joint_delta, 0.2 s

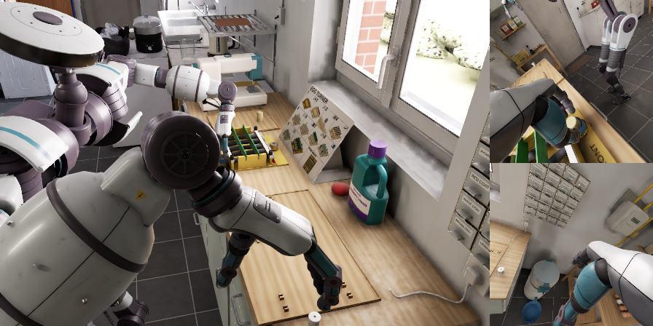R joints 98 72 -46 112 78 -94 34, 622 -423 478, 0 0 -100, 100 0 0, 119, tips 21 -14 152, 30 130 154, 6 130 155. L joints 123 114 -118 105 119 -79 -94, 305 629 71, -1 -1 -100, -19 98 -1, 36, tips 21 -29 153, 30 -86 155, 5 -86 155. Torso joints 518. Base. Camera 644 -823 922, -14 84 -52, 99 17 1

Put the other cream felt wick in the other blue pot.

R500500500500500500500500t500500500i500500500m500500500 L495507537498507482527508t500504500i500496500m500495500 B500500500
